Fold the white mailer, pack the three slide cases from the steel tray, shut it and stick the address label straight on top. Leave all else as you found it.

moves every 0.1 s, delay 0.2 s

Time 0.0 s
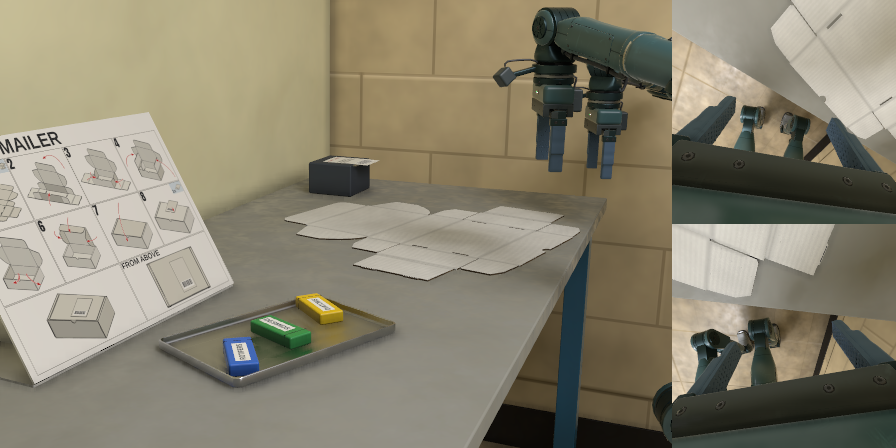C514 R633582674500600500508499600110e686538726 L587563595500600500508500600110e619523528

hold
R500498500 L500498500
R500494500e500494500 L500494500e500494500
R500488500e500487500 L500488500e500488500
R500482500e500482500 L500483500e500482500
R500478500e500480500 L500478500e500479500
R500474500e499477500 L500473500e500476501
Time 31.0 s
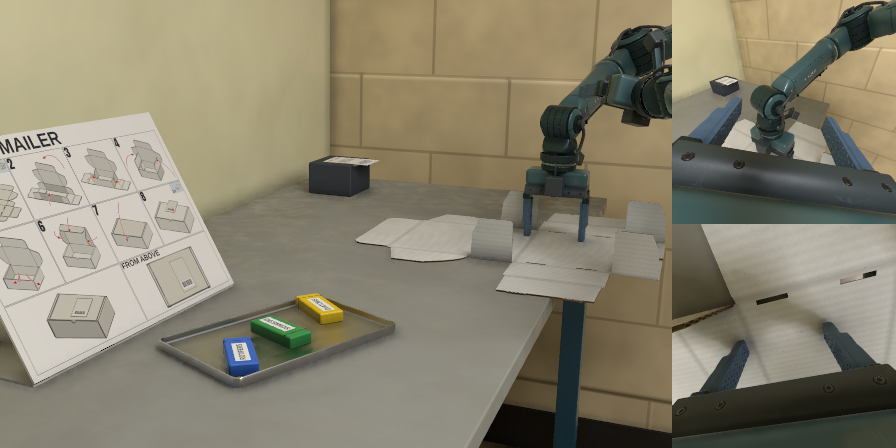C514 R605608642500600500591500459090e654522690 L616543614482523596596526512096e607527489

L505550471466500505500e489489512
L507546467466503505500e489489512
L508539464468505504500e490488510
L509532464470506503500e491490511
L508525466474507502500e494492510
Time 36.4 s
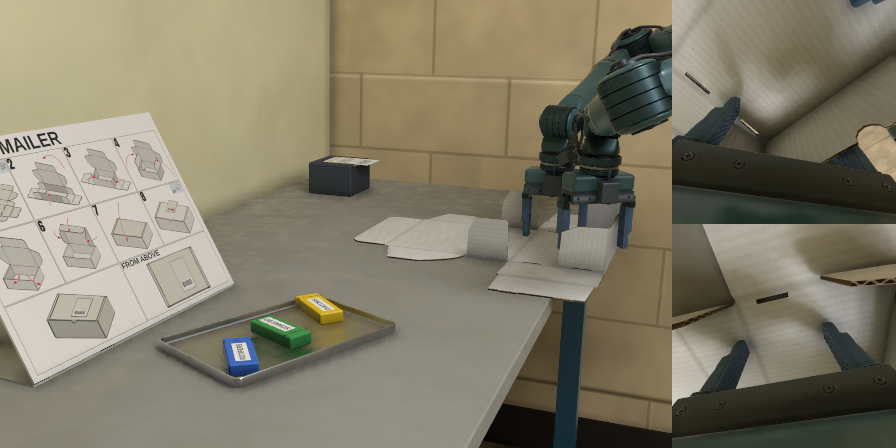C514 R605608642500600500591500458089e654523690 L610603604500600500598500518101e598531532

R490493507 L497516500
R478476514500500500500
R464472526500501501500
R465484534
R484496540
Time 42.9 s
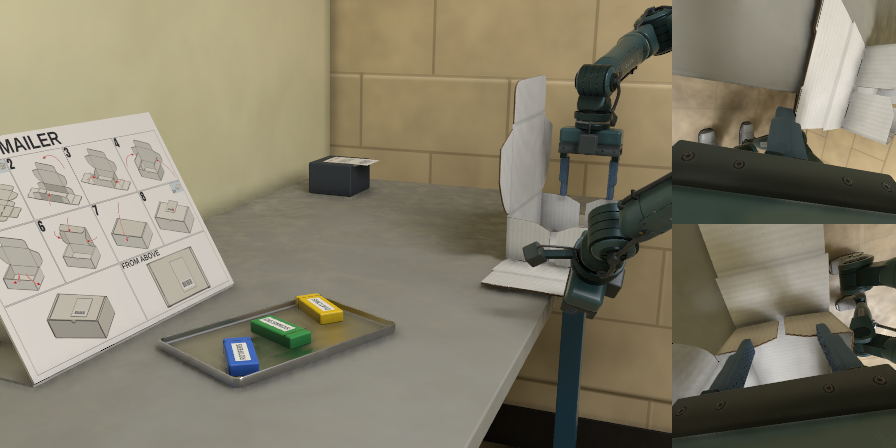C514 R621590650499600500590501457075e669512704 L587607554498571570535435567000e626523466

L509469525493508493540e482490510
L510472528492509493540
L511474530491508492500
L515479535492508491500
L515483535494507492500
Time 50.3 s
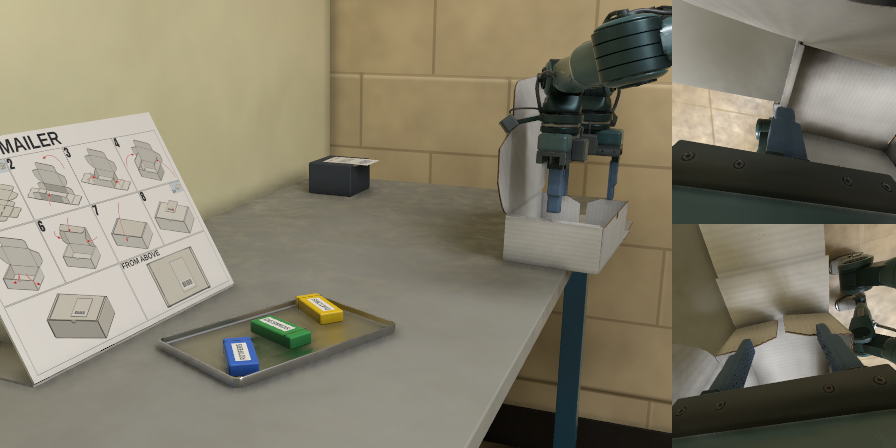C514 R621590650499600499590501457075e669512704 L590584597496600493546508589000e592515527

L500515500
L500513501
hold
hold
L500511499
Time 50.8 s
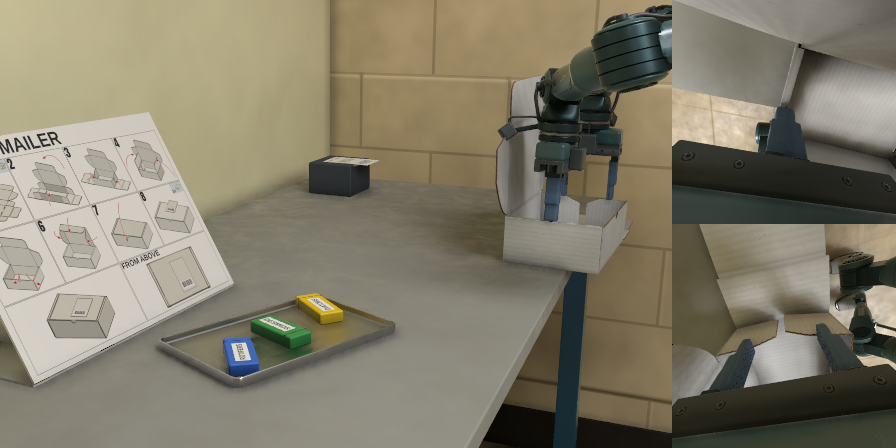C514 R621590650499600499590500457075e669512704 L590587597496600493546509588000e593516528

hold
R502508499 L500509500
R499500492 L500497505504500497500
R497492488500499501488 L502485513508501496500
R507489504497493506500 L509488528507501497500
R522491526493486511469 L515502540
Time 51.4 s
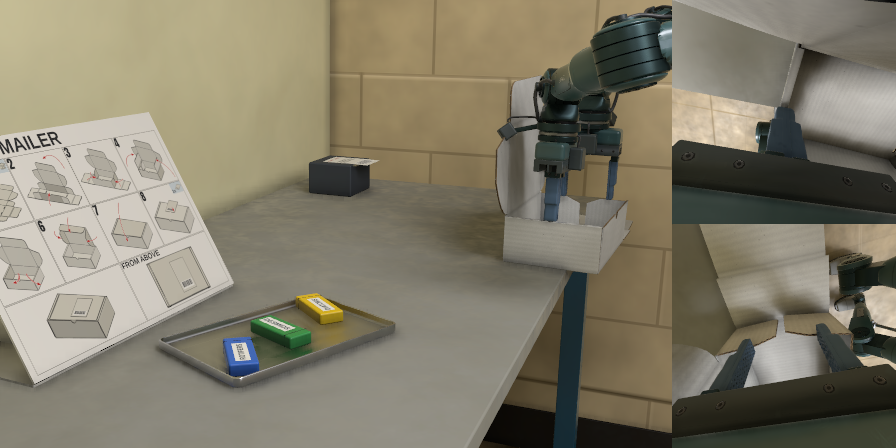C514 R621589648500600499590499457076e667512703 L590586599498600496546504589000e593516527

R531501539489480516500 L515522538
R531508539487476519468 L508533526e508515529
R527509533488478518500 L504534513
R521507527490481515500 L502529508
R519507524492483513500 L501527507
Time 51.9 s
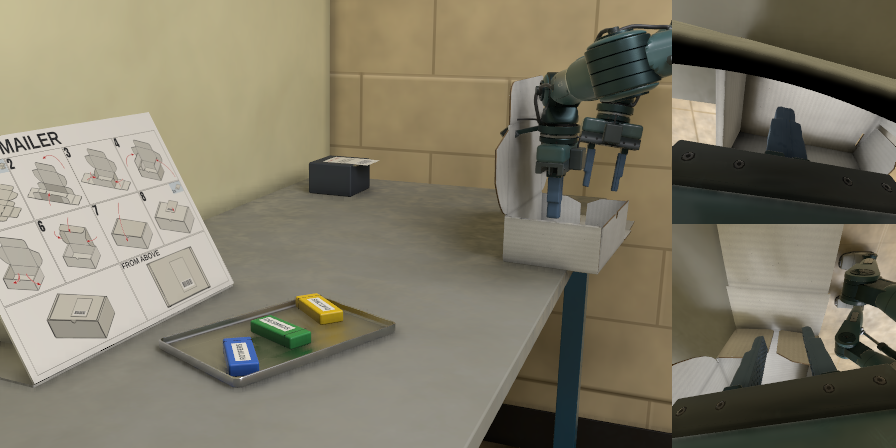C514 R634588662479596480597518486034e706506713 L596593615500600500547500588000e596522542

R518507523492484512483 L501523505
R517507521492485512500 L501517503
R516507520493486512500 L500514500
R516507519493486511500 L499513500
R515512519494487511495 L500510500
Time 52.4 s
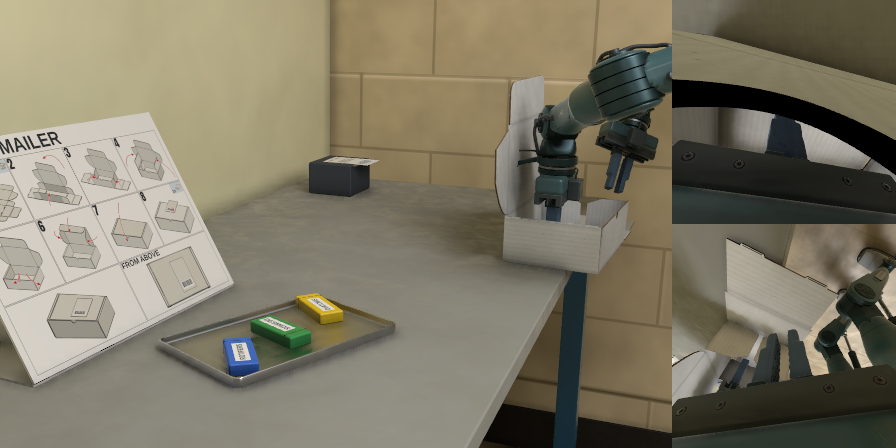C514 R644592674467584458591540509005e722501711 L597605617500600500547500588000e599528545

R514524518494489510500 L500507500
R511530515496492507500
R505524508
R501516503500498501500
R499513501e495509499
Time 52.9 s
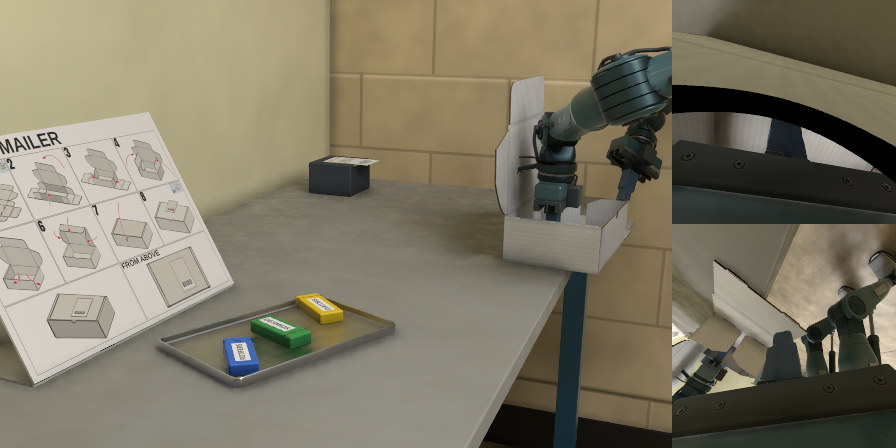C514 R652602683464574444581555520000e719504711 L597607617500600500547500588000e600529545

R499513501e497512499
R501514501e500514498
R499514502e500513498
R500514502e502515497
R500510502
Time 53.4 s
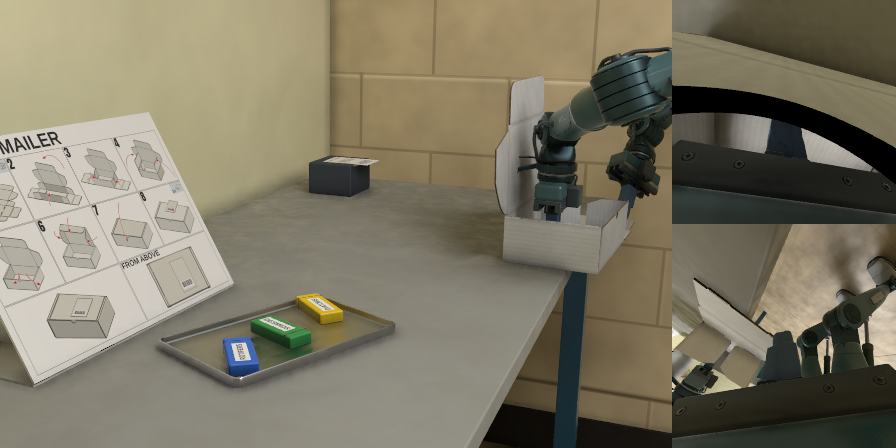C514 R652609684464574443580555521000e718510711 L597607617500600500547500588000e600529545

R501506501
hold
hold
R499501498
R497504487500501499500
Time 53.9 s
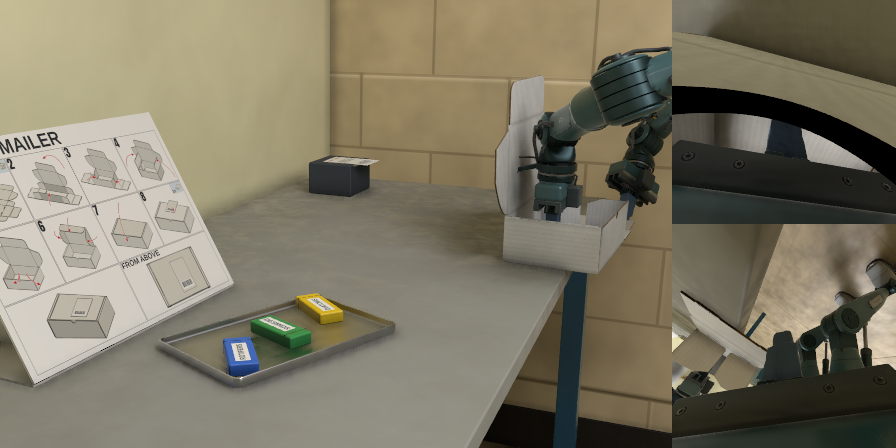C514 R653613684464574443580555521000e718513710 L597607617500600500547500588000e600529545

R495506477
R496494481501501500500
R497479490502499500500
R496469489503495502500
R493467485505491504516
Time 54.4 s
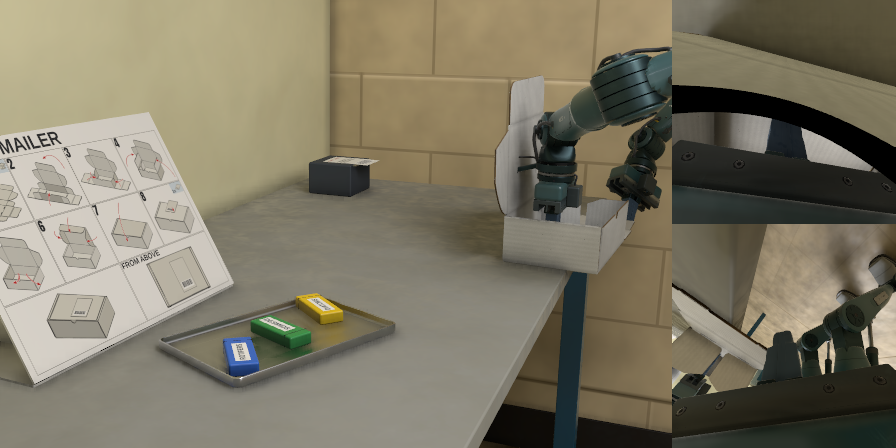C514 R651610678464576445581554522000e719511710 L597607617500600500547500588000e600529545

R492469485508488505500
R491472483508486506532
R490476481508485507500
R489479480508484507532
R487482478508484507500
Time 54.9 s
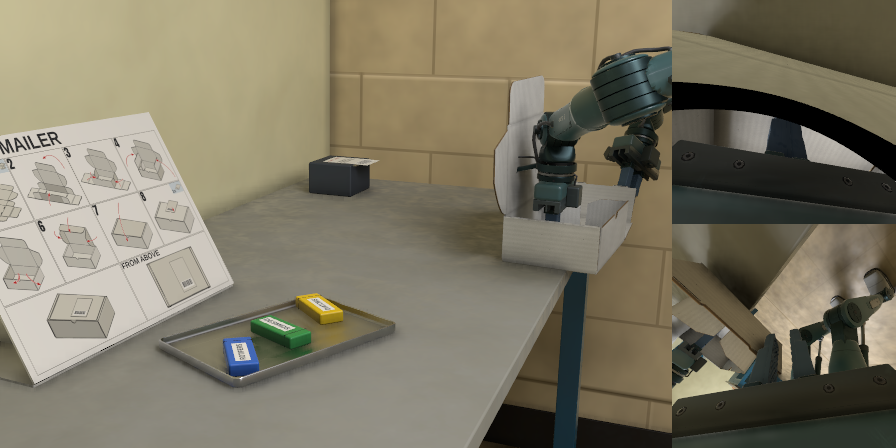C514 R648596671468579448570557543024e722503711 L597607617500600500547500588000e600529545

R487485479507484507500
R486487477506485507500
R485489475505486506500
R483492472503489504500
R482496470502493502500
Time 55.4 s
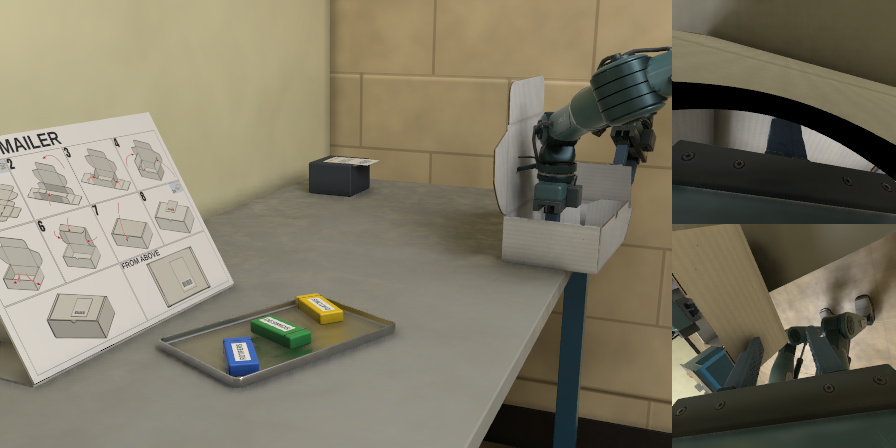C514 R640586660471582450547558567052e717507711 L597607617500600500547500588000e600529545

R484504470501497501500
R485511472
R488515475503500498500
R490516480507500496500
R493516486511500493500
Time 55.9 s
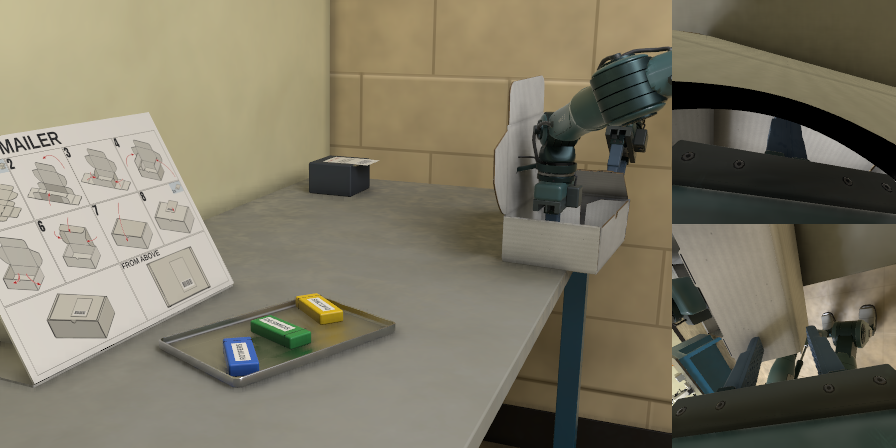C514 R631587645472582450539557572052e706520710 L597607617500600500547500588000e600529545

R496517493515500491500
R498516497516500491500
R499516499517500491500
R500517501517500491500
R500519502517500491492e469513486
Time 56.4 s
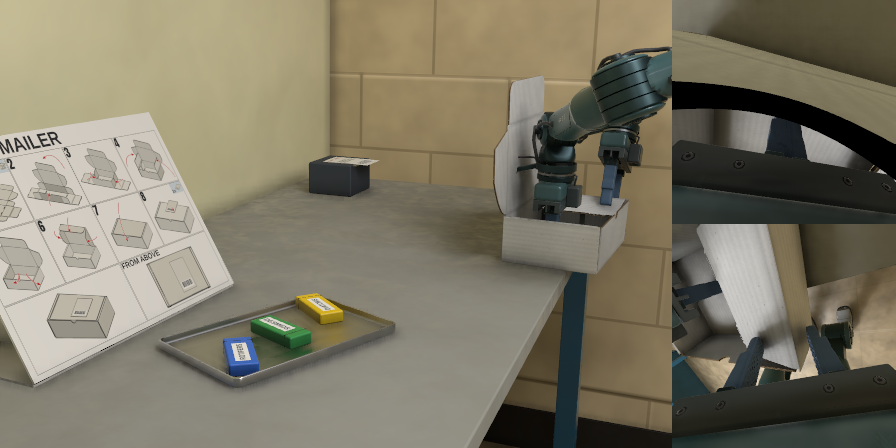C514 R629595639484594470546534582052e690531705 L597607617500600500547500588000e600529545

R502523506517500491500
R503523508516499492468
R504514509510499495500
R504504509
R505502510501501498472
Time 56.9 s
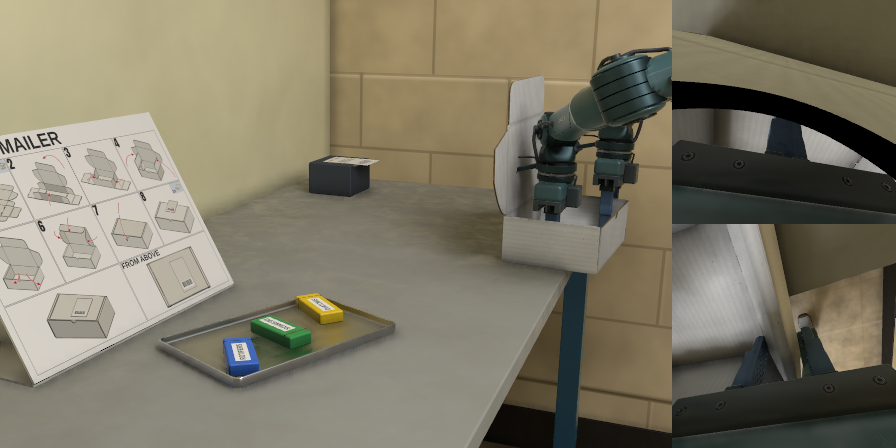C514 R629604641498600498548502588033e678536698 L597607617500600500547500588000e600529545

hold
R503501504
R502500503
R502499502501500499500
hold
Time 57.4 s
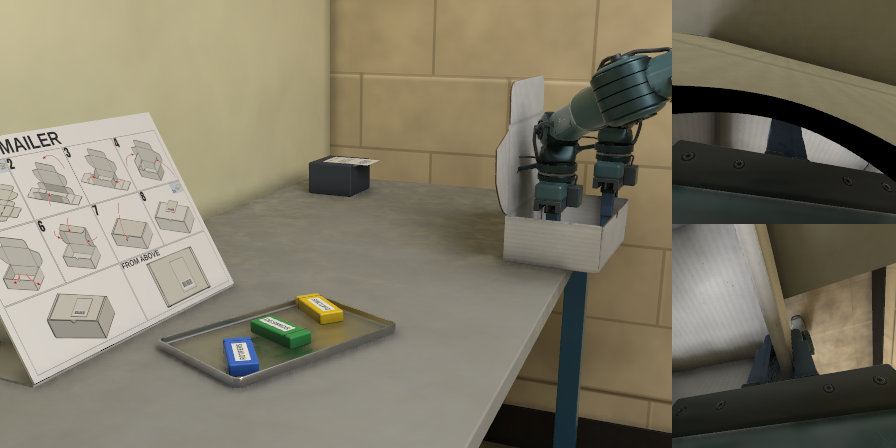C514 R631604643499600499548501588014e679535700 L597607618500600501547499588000e600529545

R500502499
R500508499
R500511499
hold
hold
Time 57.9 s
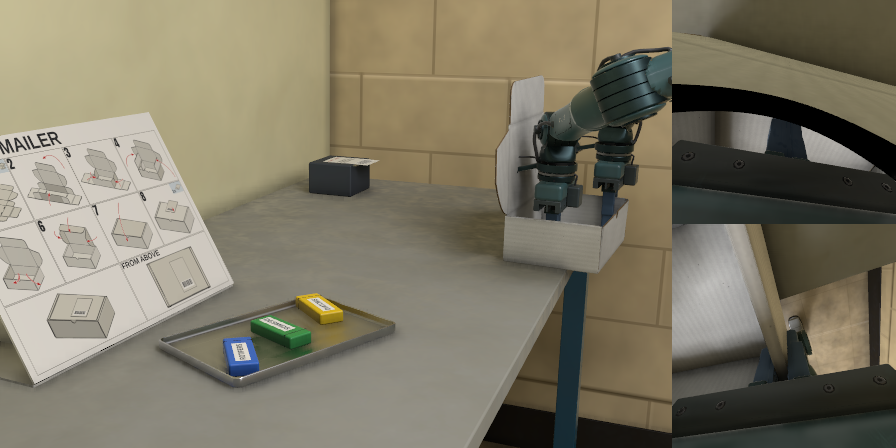C514 R631604644500600501548499588009e679535699 L597607618500600501547499588000e600529545

hold
R499501501500500500500
hold
hold
hold
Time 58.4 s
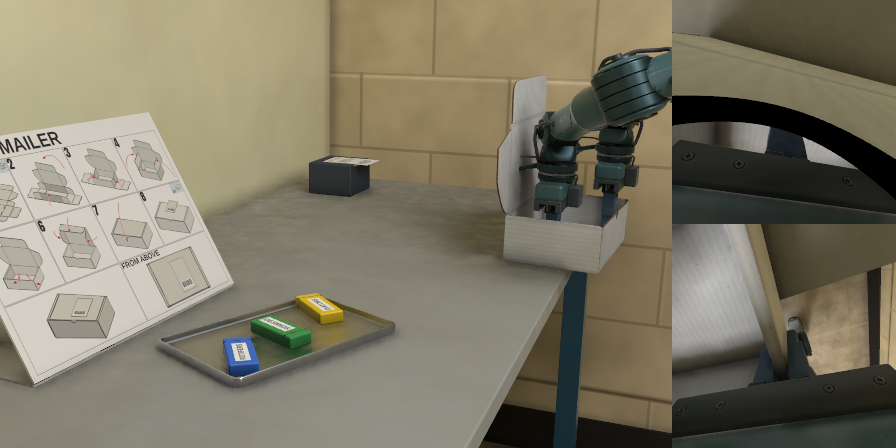C514 R631604644500600501548499588009e679535699 L597607618500600501547499588000e600529545

R499500500500500500500
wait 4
R500500500500500500515
hold
hold
hold
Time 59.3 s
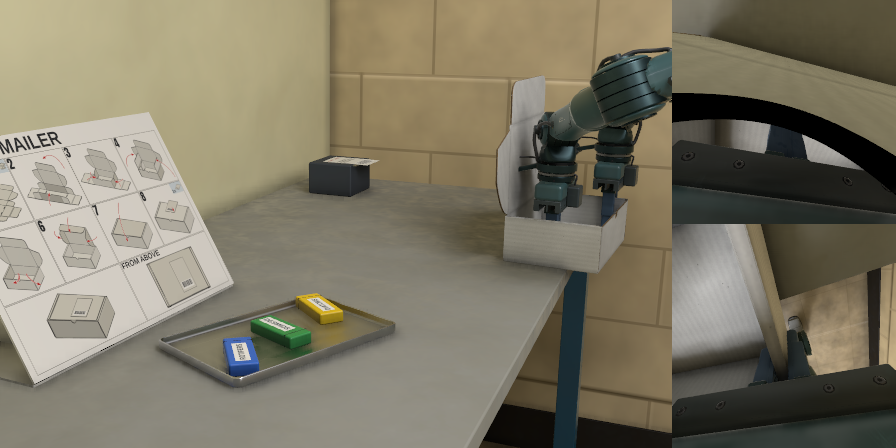C514 R631604644500600501548499588018e679535699 L597607618500600501547499588000e600529545

R498493501499500500500
R495479502
R490467504
R486463506
R484467508500500499496
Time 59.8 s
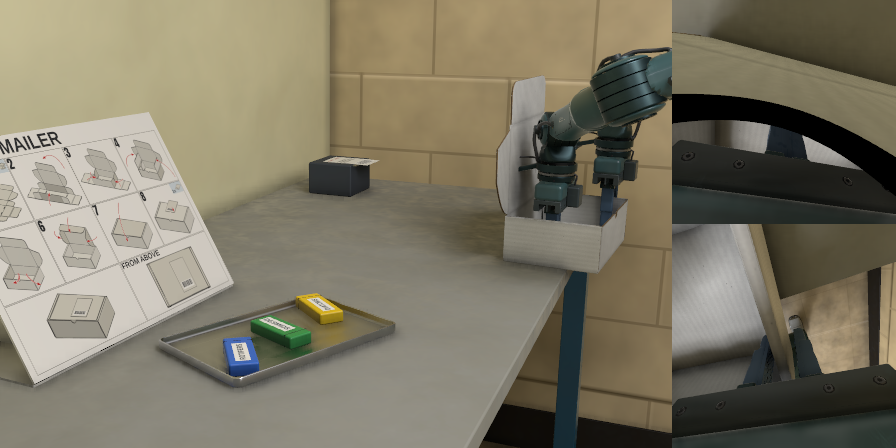C514 R630598644500600500548500588024e678532701 L597607618500600501547499588000e600529545

R483476509501500499500
R484486508502500499486
R488495505504500498500
R491501504504500498488
R492504503504500498500
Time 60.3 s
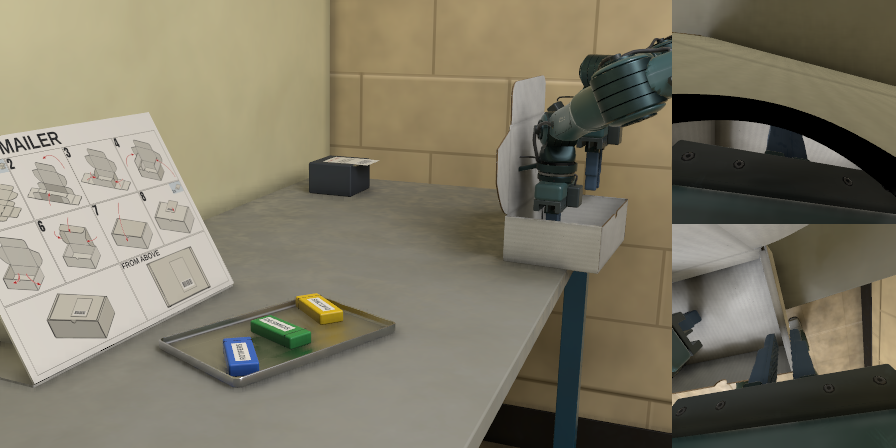C514 R622585648501600502548498588009e673528701 L597607618500600501547499588000e600529545

R494506503504500498500
R496511501
R499514501
R500516500
R500513500
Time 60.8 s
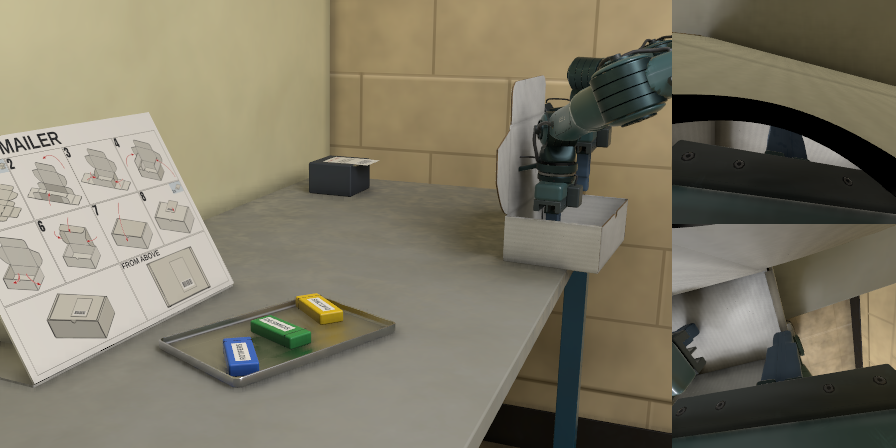C514 R619588650504600508548491587000e669529698 L597607618500600501547499588000e600529545

R500513501
hold
hold
L502487496
L504466495
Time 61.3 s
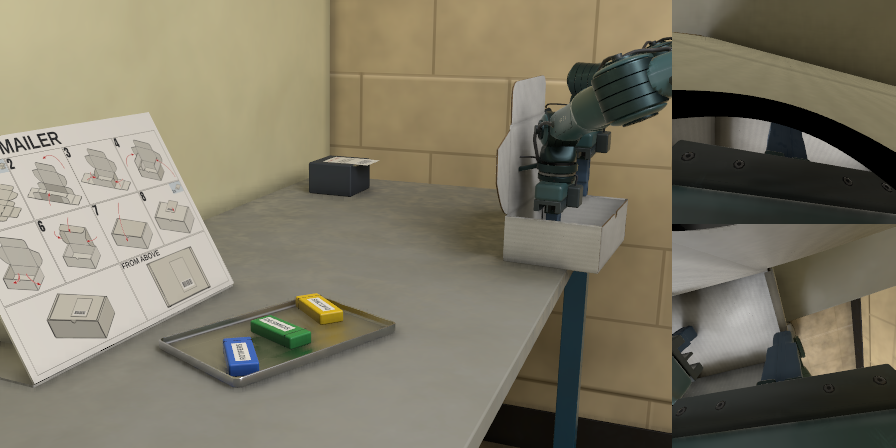C514 R619589649504600508548491587000e669529698 L597607618500600501547499588000e600529545

L504451498
L504450497500500500526
R500512501 L506456490e490476486
L508461480500500501500e490477478
L510469466501500502500e492482465
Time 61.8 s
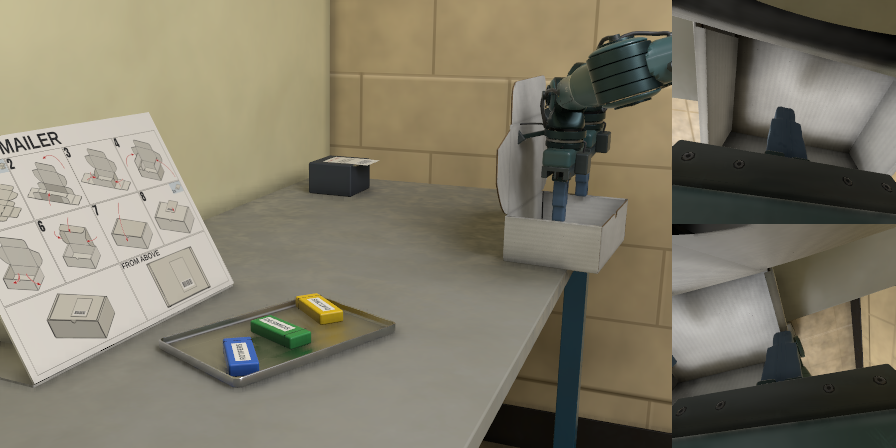C514 R619589649504600508548491587000e669529698 L599587615499600501547500588006e595519539

L512476455501500503500
L512482448502500505500
L509489452503500506500
L497508473504500508500
L484528496504501509500
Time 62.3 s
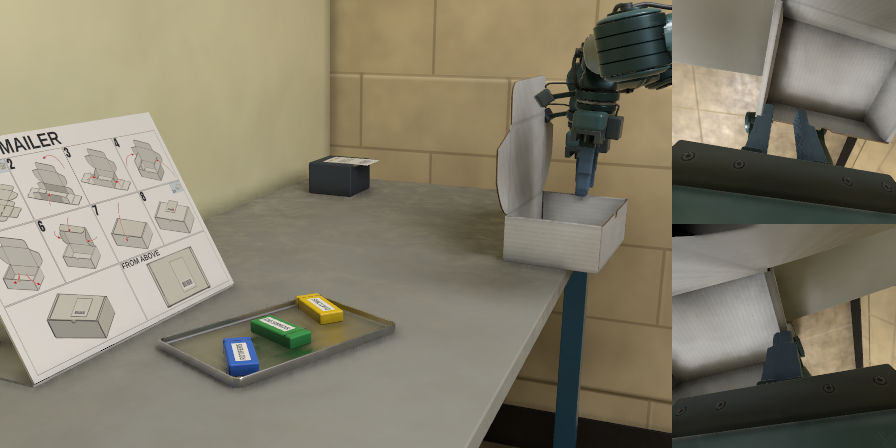C514 R619589649504600508548491587000e669529698 L605572594492600504547500588026e593512515

L482537508503501506500
L486537510501500503500e502515507
L490537508e502514509
L493534505500500500474
L495521502
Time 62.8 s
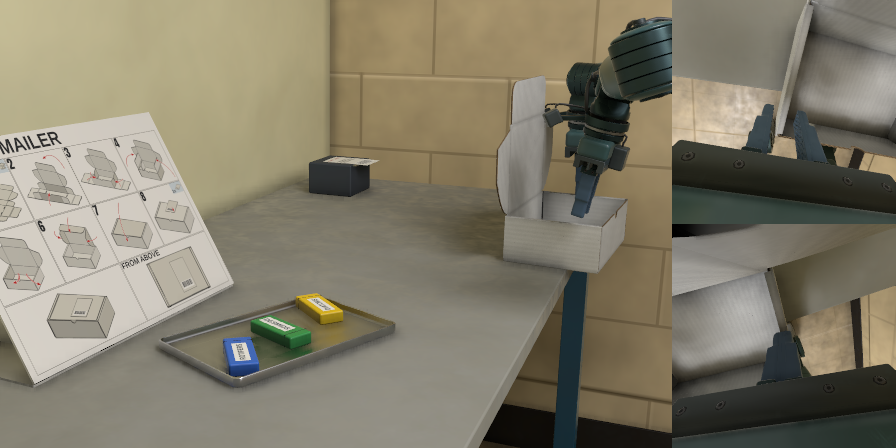C514 R619589649504600508548491587000e669529698 L599587592482598510547500588026e594519515

L498508501
L499501501
hold
hold
hold
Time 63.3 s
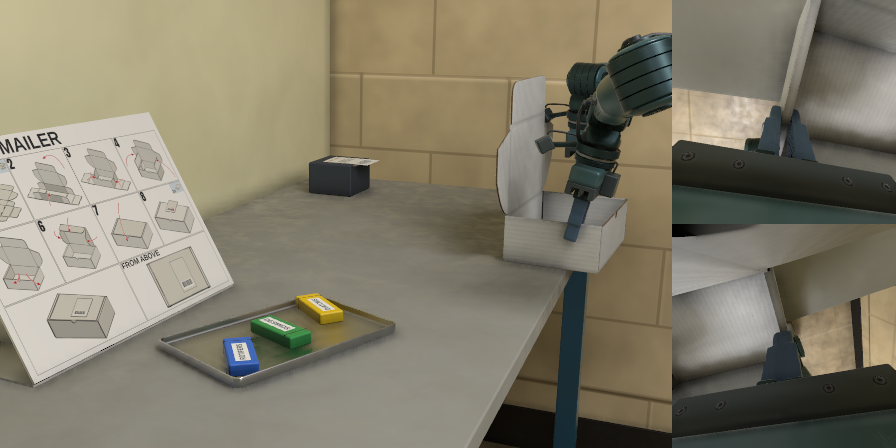C514 R619589649504600508548491587000e669529698 L598594593482598510548500588009e595522516

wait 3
L499501500
hold
hold
R504492499
R508472495
R513456487
R518452480e490482502
R518452478e483470501
R515451478e478459500
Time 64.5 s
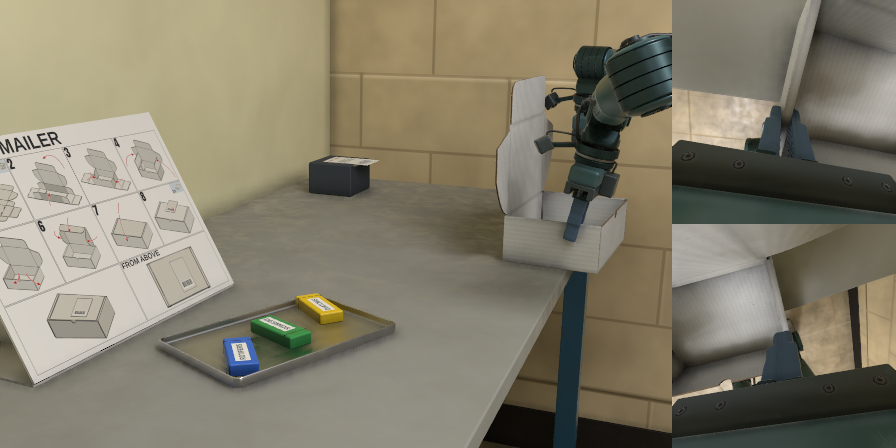C514 R623576646504600508548491587000e667524699 L598594593482598510548500588009e595522515

R508449480e476451497
R498450483e477448493
R482455489e479453489
R468461496e483460487 L499499500
R457472504e486470487 L499488500
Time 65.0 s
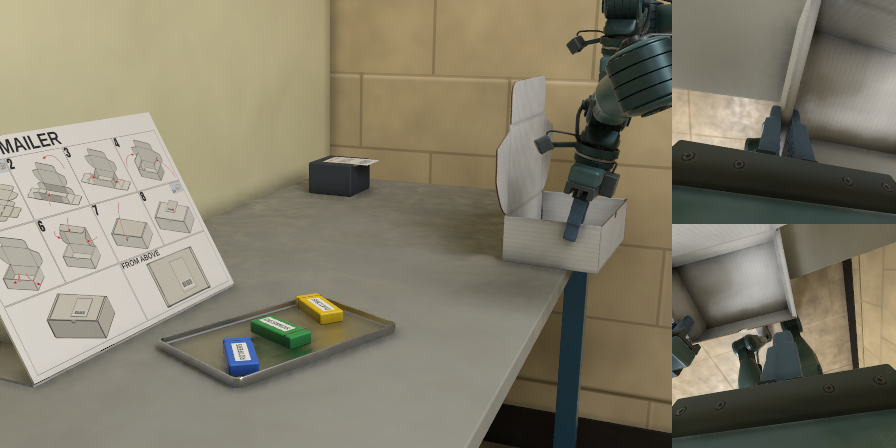C514 R626549635504600508548491587000e656500697 L598594593482598510548500588009e595522515

R453482509e488481488 L499473500
R469492507e492493492 L500462501
Re496500496 L500458501
R499501501 L500455501
L500457500
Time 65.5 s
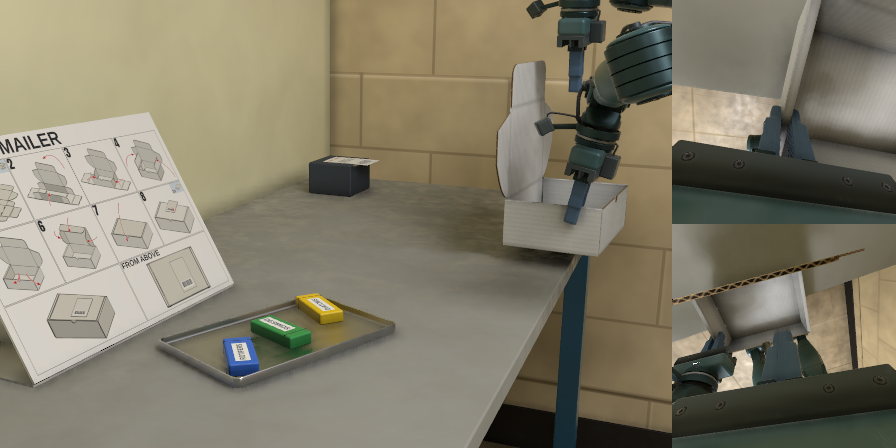C514 R607538638505600508548491587000e650491693 L598582593482598509548500588009e593515514

L500473500
L500491500
hold
hold
B503501499
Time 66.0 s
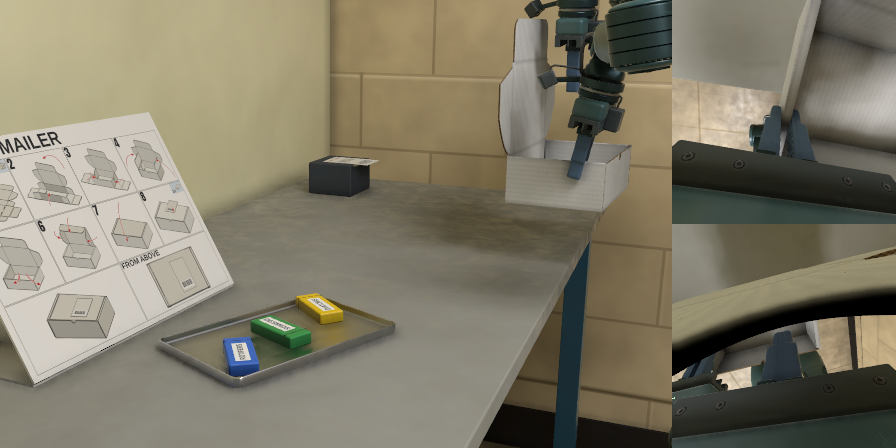C514 R607539638504600508548491587000e651491693 L598568593482598509548500588009e592509514

B512503496
L499500501501500500500 B526507493
L498501501 B539510489
B550512486
B557514483
B560515482
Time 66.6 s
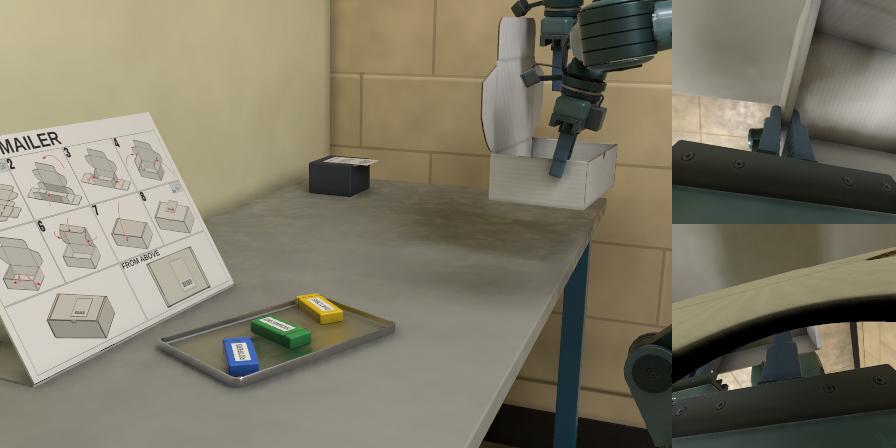C514 R596539641504600508550491586000e639492695 L586568596482598510550500587009e575509518

B560515482
B557514484
B550512486
B540510488
B527507491
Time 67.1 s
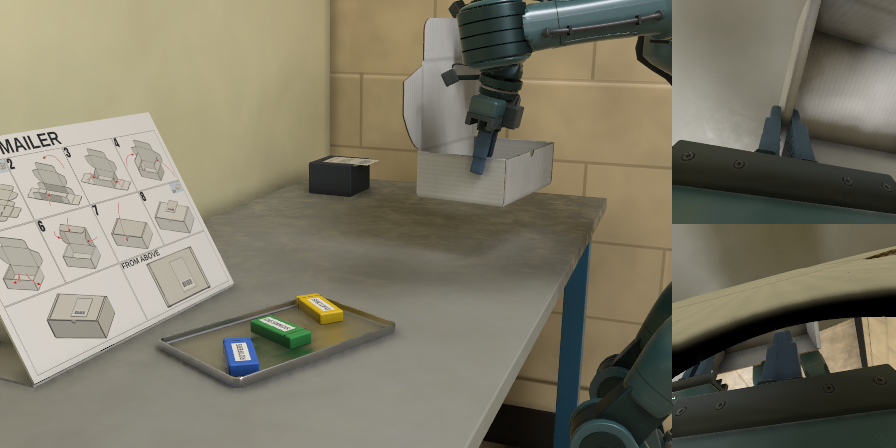C514 R568539650505600507555491583000e615492701 L555568606483598511555500583009e540509528

B514504495
hold
hold
hold
L500500500
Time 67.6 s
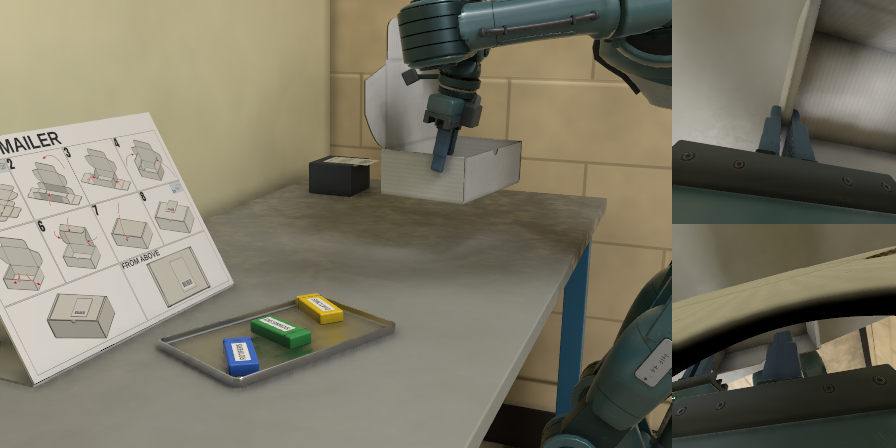C514 R559539653505600507557491581000e609492703 L545568610483598512557500582009e531509531

hold
hold
hold
R500503500 L500502500
R500510500e500509500 L500509500e500509500
R500518500e500519500 L500518500e500519500
